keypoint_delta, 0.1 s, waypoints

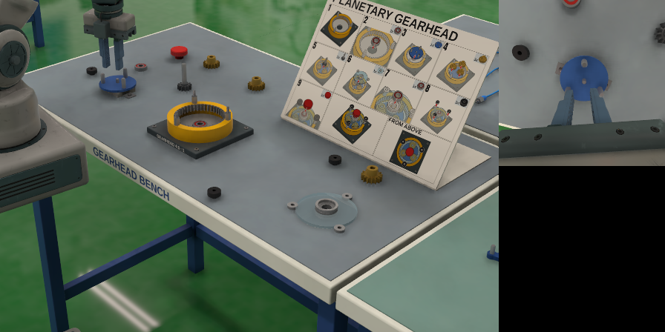R -313 770 1798, 0 100 1, 93 1 -37, 24. Base. Camera 843, 0 50 86, 100 -1 0

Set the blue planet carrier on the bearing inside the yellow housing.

R506534505 B500500500
